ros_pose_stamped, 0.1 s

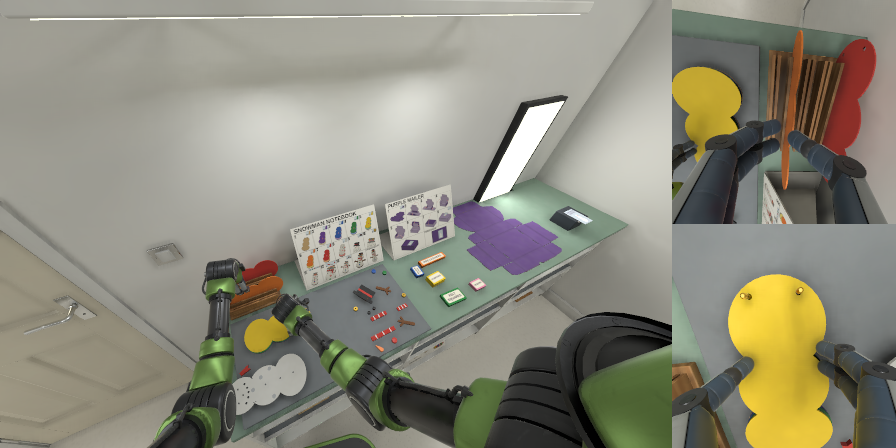R 564 71 899, 0 0 -100, -98 -19 0, 68, tips 0 -41 145, 12 42 147, -12 44 147. L 685 229 1021, 10 -7 -99, 97 22 8, 7, tips 0 13 146, 12 -12 146, -12 -11 147. Base. Camera 115 -17 1819, 72 -16 -68, -21 -98 0
right_pose: {position: {x: 0.5645, y: 0.0707, z: 0.8992}, orientation: {x: 0.772, y: -0.636, z: -0.002, w: 0.000}}
right_gripper: {position: 0.0676}
right_thumb: {thumb_x: 0.0000, thumb_y: -0.0414, thumb_z: 0.1451}
right_index: {index_x: 0.0115, index_y: 0.0425, index_z: 0.1465}
right_middle: {middle_x: -0.0115, middle_y: 0.0442, middle_z: 0.1468}
left_pose: {position: {x: 0.6848, y: 0.2292, z: 1.0206}, orientation: {x: 0.624, y: 0.779, z: 0.004, w: 0.059}}
left_gripper: {position: 0.0072}
left_thumb: {thumb_x: 0.0000, thumb_y: 0.0127, thumb_z: 0.1456}
left_index: {index_x: 0.0115, index_y: -0.0117, index_z: 0.1465}
left_middle: {middle_x: -0.0115, middle_y: -0.0114, middle_z: 0.1465}
base: {forward: 0.0000, left: 0.0000, turn_left: 0.000}

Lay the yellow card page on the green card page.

right_pose: {position: {x: 0.5651, y: 0.0707, z: 0.8958}, orientation: {x: 0.771, y: -0.636, z: -0.002, w: 0.000}}
right_gripper: {position: 0.0528}
right_thumb: {thumb_x: 0.0000, thumb_y: -0.0434, thumb_z: 0.1451}
right_index: {index_x: 0.0115, index_y: 0.0435, index_z: 0.1465}
right_middle: {middle_x: -0.0115, middle_y: 0.0432, middle_z: 0.1468}
left_pose: {position: {x: 0.6968, y: 0.2304, z: 0.9990}, orientation: {x: 0.626, y: 0.778, z: -0.025, w: 0.033}}
left_thumb: {thumb_x: 0.0000, thumb_y: 0.0121, thumb_z: 0.1455}
left_index: {index_x: 0.0115, index_y: -0.0120, index_z: 0.1466}
left_middle: {middle_x: -0.0115, middle_y: -0.0111, middle_z: 0.1461}
base: {forward: 0.0001, left: 0.0001, turn_left: 0.000}
